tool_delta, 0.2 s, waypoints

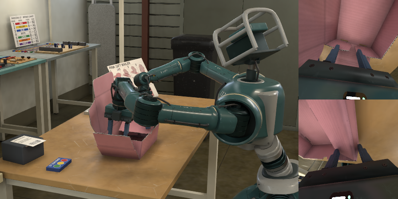R 10 591 1806, 18 93 -33, 29 27 92, 57. L -120 572 1618, -10 99 4, 95 11 -29, 54. Base. Camera 660, 0 25 97, 100 -1 0

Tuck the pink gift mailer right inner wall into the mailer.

R506506514486489505491 L498501516497500500502 B500500500
